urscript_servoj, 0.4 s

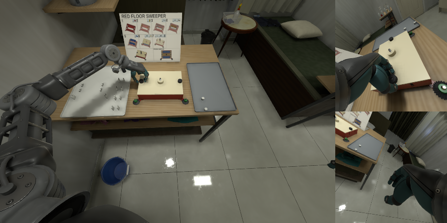R joints 64 97 -50 120 96 -64 8, 451 -408 1076, 0 0 -100, 95 30 0, 36, tips 15 21 124, 24 72 126, 6 72 125, -10 41 66. L joints 61 70 -61 83 102 -60 -38, 583 429 917, -1 0 -100, -74 68 1, 33, tips 15 -23 124, 24 -70 125, 6 -70 125, -10 -40 66. Torso joints 298. Base. Head 29 61. Camera 217 32 1444, 42 23 -88, 49 -87 0
servoj([1.1228, 1.7017, -0.8660, 2.1003, 1.6695, -1.1223, 0.1435]) # right
rq_move(160) # right
set_thumb([0.015, 0.021, 0.124]) # right
set_index([0.024, 0.072, 0.126]) # right
set_middle([0.006, 0.072, 0.125]) # right
set_ring([-0.010, 0.041, 0.066]) # right
servoj([1.0651, 1.2205, -1.0696, 1.4454, 1.7802, -1.0436, -0.6652]) # left
rq_move(168) # left
set_thumb([0.015, -0.023, 0.124]) # left
set_index([0.024, -0.070, 0.125]) # left
set_middle([0.006, -0.070, 0.125]) # left
set_ring([-0.010, -0.040, 0.066]) # left
set_torso([0.298])
set_base([0.000, 0.000, 0.0000])
set_head([0.5090, 1.0710])

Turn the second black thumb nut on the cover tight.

servoj([1.1229, 1.7008, -0.8652, 2.0999, 1.6683, -1.1236, 0.1438]) # right
rq_move(159) # right
set_middle([0.006, 0.073, 0.125]) # right
set_ring([-0.010, 0.040, 0.065]) # right
servoj([1.1099, 1.3168, -1.1905, 1.7221, 1.2224, -0.9069, 0.3851]) # left
rq_move(167) # left
set_thumb([0.015, -0.022, 0.124]) # left
set_index([0.024, -0.071, 0.125]) # left
set_base([0.000, 0.000, 0.0004])
